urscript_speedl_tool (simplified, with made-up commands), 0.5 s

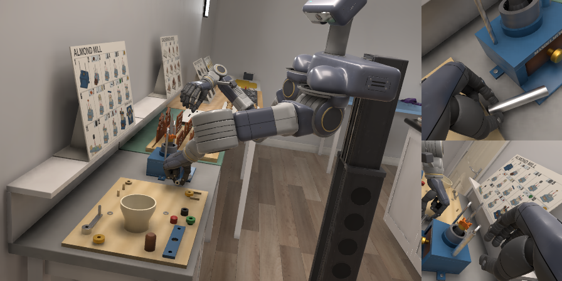R -31 333 1506, -27 85 -45, -39 -53 -75, 20, tips 15 30 124, 21 64 125, 4 64 125, -12 65 122, -28 67 109. L -43 524 1219, 10 97 23, 92 0 -38, 4, tips 15 -33 124, 17 -58 125, 6 -44 66, -9 -40 58, -21 -39 53. Base. Camera 549, 4 29 96, 99 -13 0

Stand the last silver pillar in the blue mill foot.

right: speedl(in_tool([0.000, 0.000, 0.000, 0.00, 0.00, 0.00]), a=5)
right: rq_move(203)
right: set_thumb([0.000, 0.000, 0.000])
right: set_index([0.000, 0.000, 0.000])
right: set_middle([0.000, 0.000, 0.000])
right: set_ring([0.000, 0.000, 0.000])
right: set_little([0.000, 0.000, 0.000])
left: speedl(in_tool([0.038, 0.008, -0.069, 0.00, 0.00, 0.00]), a=5)
left: rq_move(255)
left: set_thumb([0.000, 0.000, 0.000])
left: set_index([0.000, 0.000, 0.000])
left: set_middle([0.000, -0.001, -0.005])
left: set_ring([-0.002, -0.003, -0.004])
left: set_little([-0.001, -0.002, -0.002])
set_base([0.000, 0.000, 0.000])
